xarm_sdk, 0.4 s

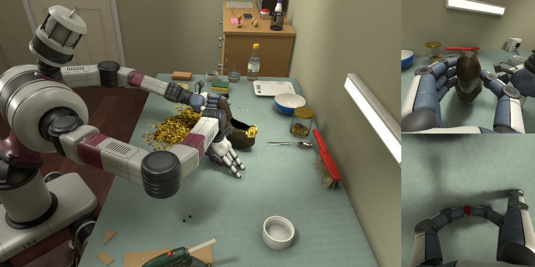R 655 -458 1, 18 -2 -98, 22 -97 7, 8, tips 0 -15 128, 23 86 142, 0 11 129, -23 95 135. L 769 -350 150, 38 -92 -11, -92 -39 0, 40, tips 0 31 145, 23 -26 146, 0 -27 147, -23 -27 146. Camera 20 -1050 791, 53 60 -60, 75 -66 1
right.set_servo_cartesian([655.3, -458.5, 1.5, 176.2, -10.0, 13.5])
right.set_gripper_position(55)
right.move_thumb(0.0, -15.3, 128.1)
right.move_index(23.0, 85.8, 142.0)
right.move_middle(0.0, 10.6, 129.2)
right.move_ring(-23.0, 95.4, 135.4)
left.set_servo_cartesian([769.4, -349.6, 150.4, -177.5, -83.8, -69.9])
left.set_gripper_position(273)
left.move_thumb(0.0, 30.7, 144.9)
left.move_index(23.0, -26.0, 146.1)
left.move_middle(0.0, -27.5, 146.7)
left.move_ring(-23.0, -26.6, 146.2)

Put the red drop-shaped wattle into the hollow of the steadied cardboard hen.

right.set_servo_cartesian([654.8, -457.5, 21.1, 177.1, -10.0, 13.4])
right.set_gripper_position(0)
right.move_thumb(0.0, -11.3, 126.8)
right.move_index(23.0, 88.7, 139.6)
right.move_middle(0.0, 5.8, 127.1)
right.move_ring(-23.0, 89.1, 140.0)
left.set_servo_cartesian([769.7, -349.7, 150.6, -177.3, -83.8, -70.0])
left.set_gripper_position(171)
left.move_thumb(0.0, 24.7, 143.1)
left.move_index(23.0, -24.0, 145.8)
left.move_middle(0.0, -23.7, 146.1)
left.move_ring(-23.0, -23.2, 145.5)
